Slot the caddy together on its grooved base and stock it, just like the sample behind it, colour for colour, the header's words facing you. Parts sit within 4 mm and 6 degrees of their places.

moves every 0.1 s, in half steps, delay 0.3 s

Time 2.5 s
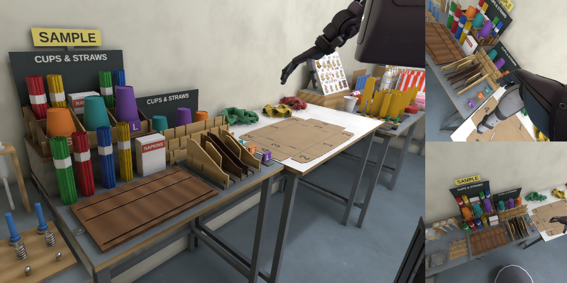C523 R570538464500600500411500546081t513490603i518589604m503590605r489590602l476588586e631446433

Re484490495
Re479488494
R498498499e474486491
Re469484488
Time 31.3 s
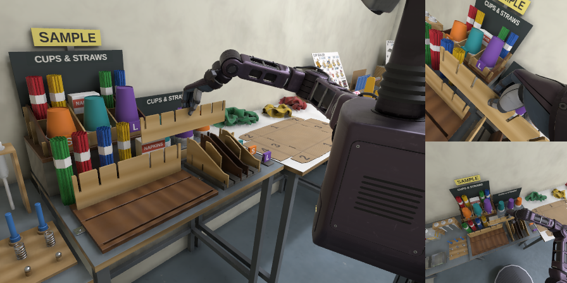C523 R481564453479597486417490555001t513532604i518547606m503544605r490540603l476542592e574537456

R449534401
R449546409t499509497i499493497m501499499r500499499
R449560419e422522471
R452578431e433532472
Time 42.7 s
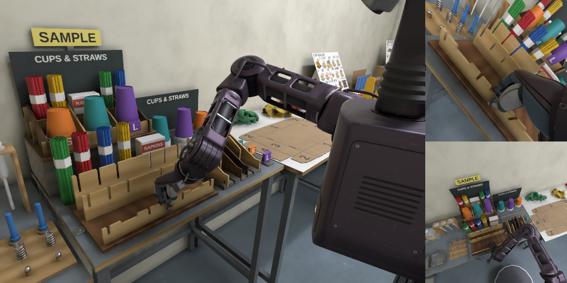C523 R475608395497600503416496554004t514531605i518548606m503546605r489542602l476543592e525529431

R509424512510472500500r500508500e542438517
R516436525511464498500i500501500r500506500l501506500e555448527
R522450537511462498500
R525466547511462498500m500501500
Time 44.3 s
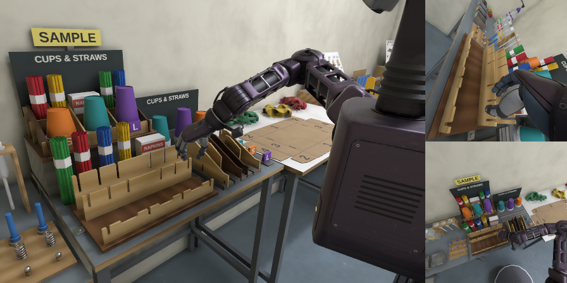C523 R491585425487596526406496467027t512519605i518559605m503559605r489559602l477561592e574526454

R527498548513462500500e546524502
R527498551513462500500e546528502
R529500555514462498500e540522500
R532502557514462498500
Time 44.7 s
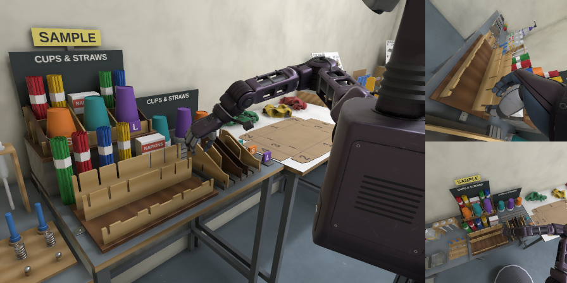C523 R496584435480593530418500443027t512519605i518559605m503559605r489559602l477561592e585531456

R532502560514462498500
R531502556511466498500
R525504549508474499500
R514502528506484499500
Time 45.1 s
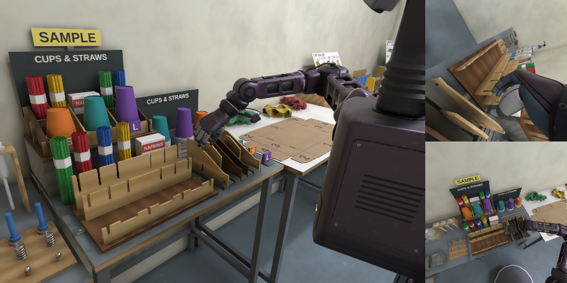C523 R501585446473591531433506426027t512519605i518559605m503559605r489559602l477561592e593535455

hold
hold
R500500497
hold
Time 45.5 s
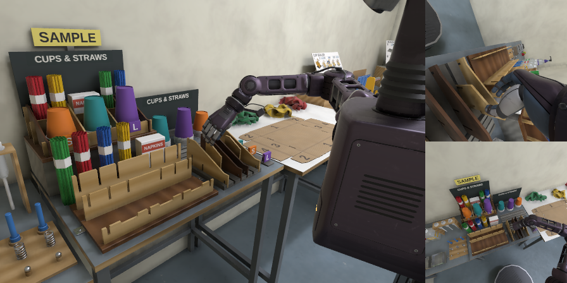C523 R506585454469590531445510417027t512519605i518559605m503559605r489559602l477561592e595536455

hold
R500516497501502498500t500506500i500495500m500494500r500495500l500496500
R500532497
R500542497t500506500i500495500m500494500r500495500l500496500
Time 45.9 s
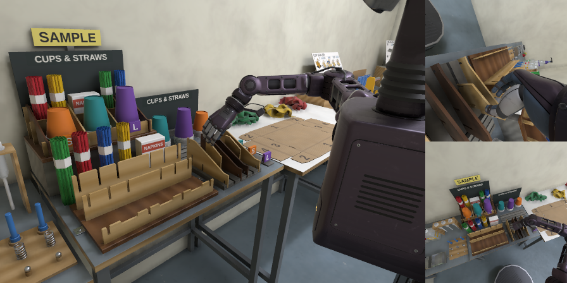C523 R506585454469590531445510417027t512519605i518559605m503559605r489559602l477561592e595536455

R500538497t500506500i500495500m500494500r500495500l500495500
R500524497t500505500i500495500m500494500r500495500l500495500
Rt500505500i500495500m500494500r500495500l500494500
Rt500506500i500494500m500494500r500495500l500494500
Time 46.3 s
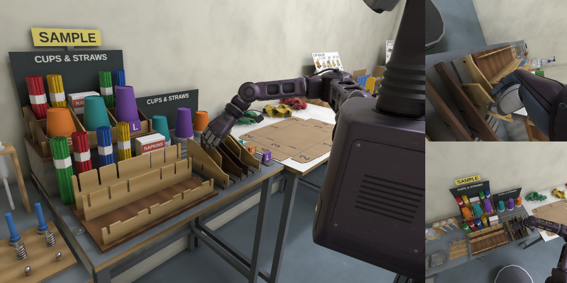C523 R505593454470590532445511417011t513527605i518552605m503550606r489552602l477555592e594538456

Rt500506500i500494500m500494500r500495500l500494500
Rt500503499i500497499m500499499r500492500l500493500
Rt501507497i500497498m500499498l500494500
Rt501510496i499496498m500499498
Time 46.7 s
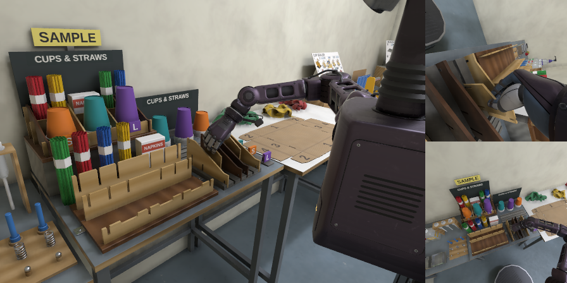C523 R505594454470590532445511417002t513531606i518547606m503545606r489546602l477548592e594538456

R498492499m500498499
R500478497i500494498r501498499
R500454497i500494498
R499426494t500508497
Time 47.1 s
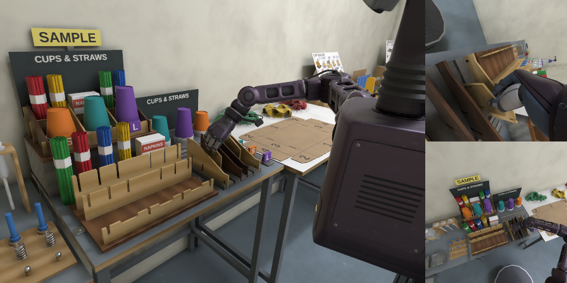C523 R505593454470590532445511417001t513533604i517548606m503545605r489541603l477542592e594538456

R495404486e500472497
R488392476e492462497
R477396460
R465410441
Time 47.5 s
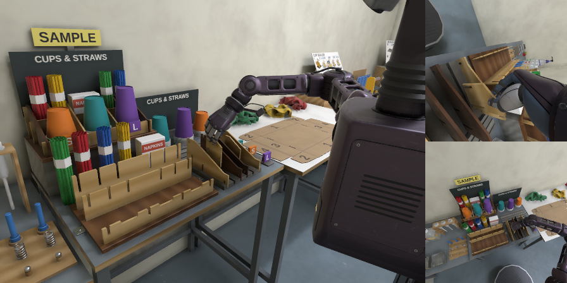C523 R505580453470590532445511417001t513532604i518547606m503545605r490541602l477542592e595535455

R450430427
R433450419
R420468420e415446486
R410480424
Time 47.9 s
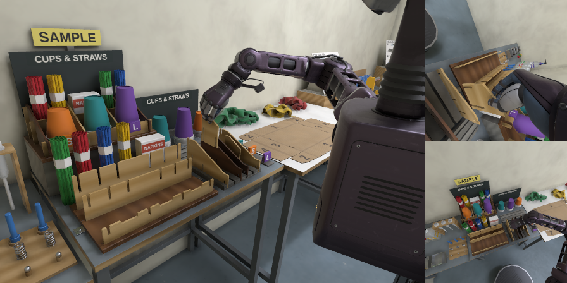C523 R498561443470590532445511417001t513532604i518547606m503544605r490541602l477542592e587526455

R405488430
R400494437500500500500
R397500440
R396504441e397484454
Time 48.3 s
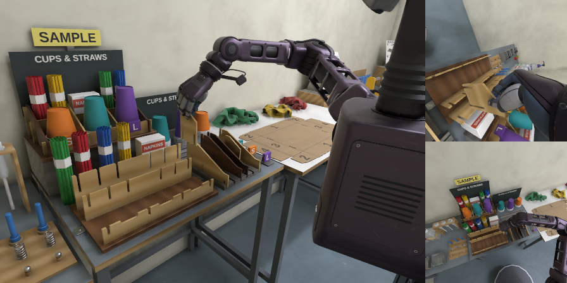C523 R478556426471590532445511417001t513532604i518547606m503544605r490541602l477542592e568516451

R396508441
R399512441
R400520440
R403524436502502501500
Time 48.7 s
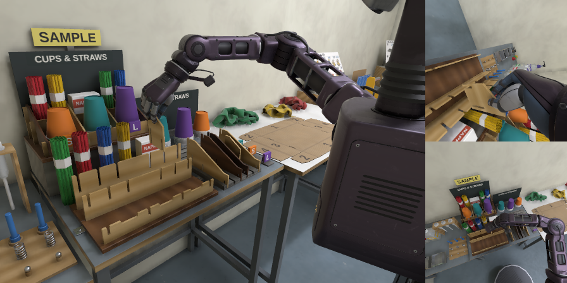C523 R460557416471590532445512417001t513532604i518547606m503544605r490541602l477542592e546513442

R415526440e418520430
R429524448e436520436
R454518465
R478508483t499508498m500499500r500499499
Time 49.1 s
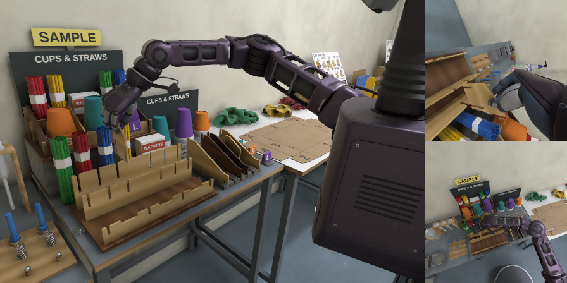C523 R440562404472590532444512418001t513532604i518547606m503544605r490541602l477542592e527517428

R495502496
hold
hold
R503504500498496503500
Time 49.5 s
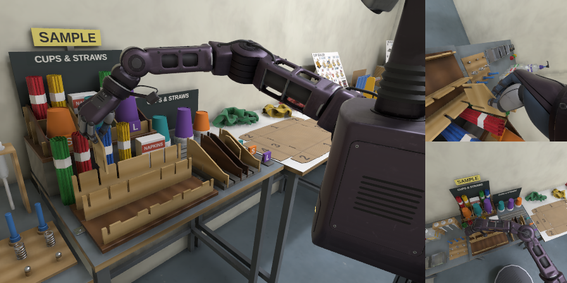C523 R434564400471590533444512418001t513532605i518547606m503545605r490541602l477542592e521519422

R502508501496494505500
R502514501
R501518498499498502500
R502530497
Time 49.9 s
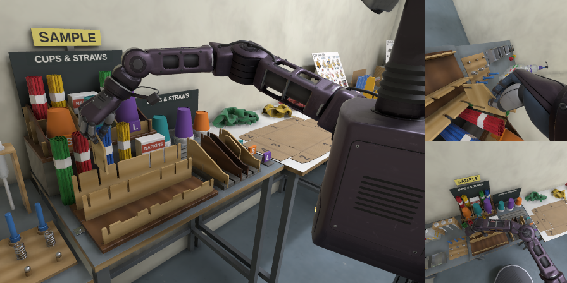C523 R434565400469590531446510417001t513532605i518547606m503545605r490541602l477542592e522520424

R502540497
R501550498
R501552498e496518502
R501532498e496508499
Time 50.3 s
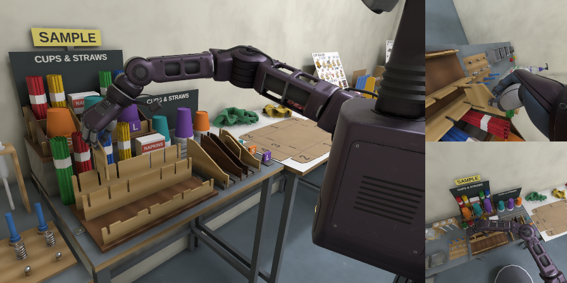C523 R434571400468590530446509416001t513532605i518547606m503545606r490541602l477542592e522524425

R501512496e498504499
hold
hold
hold
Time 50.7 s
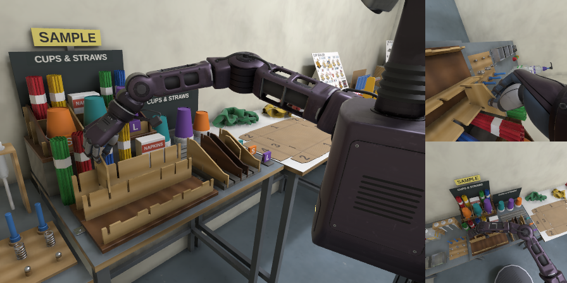C523 R434578400468590530446509416001t513532605i518547606m503545606r490541602l477542592e521526426

R501500498
R501504498
R501516498
R502530497
R501540496
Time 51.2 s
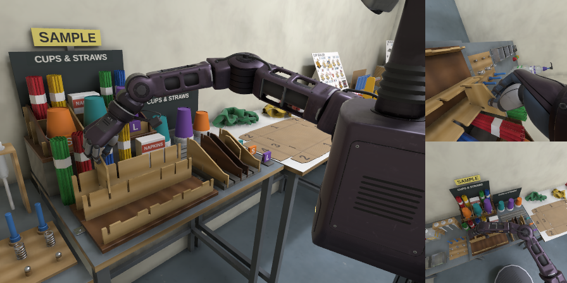C523 R434579400468590530446509416001t513532605i518547606m503545606r490541602l477542592e521527426

R500544497
R500546497
R501542498
R502528497
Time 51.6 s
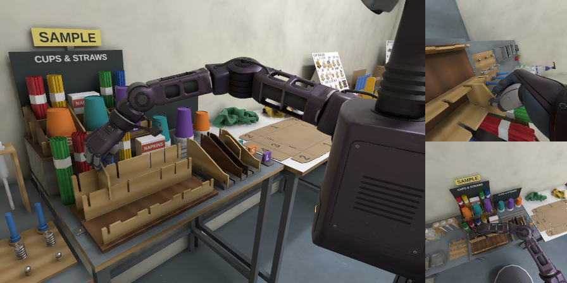C523 R434586400468590530446509416001t513532605i518547606m503545606r490541602l477542592e520531426

hold
Rt499508497i500494498r500499500
hold
hold
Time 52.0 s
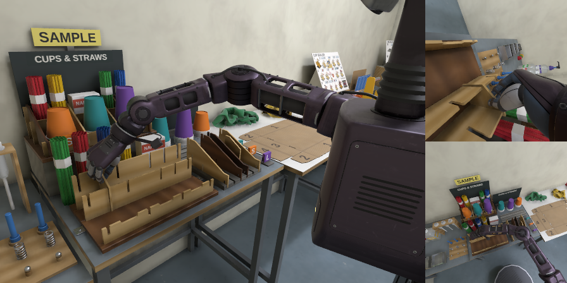C523 R434592400468590530446509416001t513532605i518547606m503545606r490541602l477542592e520534426

Rt499504499i500497499r500500499
R501498498t500500501i499500500m500500501r500500499
R501496498t500498500i500502500m500502500r500502500l500502500
R500492497t500496500i500504500m500505500r500504500l500504500
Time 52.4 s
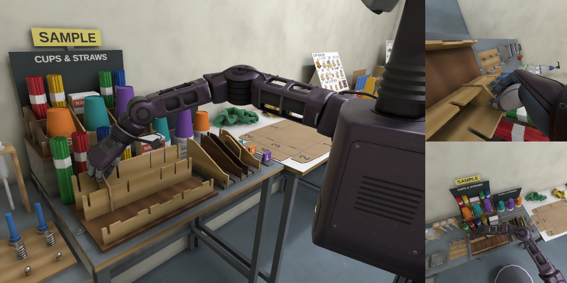C523 R434592400468590530446509416002t512532605i518547606m503545606r489542602l477542592e520534426

R500474497t500490499i500511500m500510499r500511500l500514500
R503454500t500489499m500510499r500515501l500514500e504472501
R514444508m500509500r500511500l500509500e514464511
R530446520t500497500r500507500l500507499e529460525
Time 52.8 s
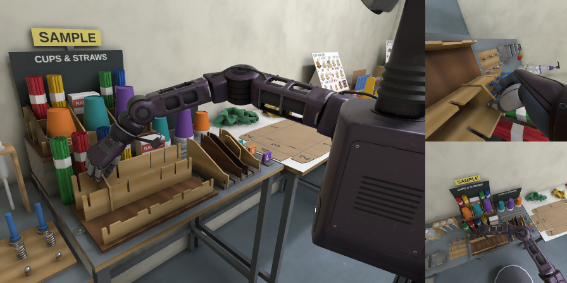C523 R434590400468590530446509416012t513527605i518553606m503550605r489546602l477548592e520533426

R553456540
R572468557
R583480566l500501500
R586490568i500499500e586488562
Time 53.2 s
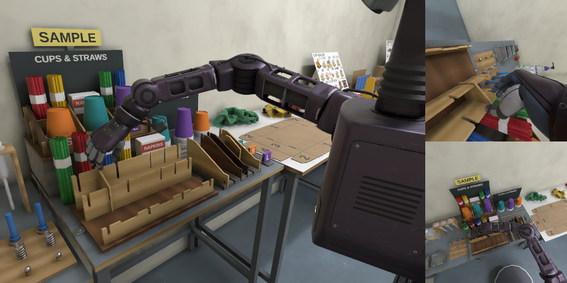C523 R441579406468590530446509416027t513520605i518559606m503559605r489559602l477560591e526525431

R588496569501500498500
R588498569
R588502569
R587502571e593514540
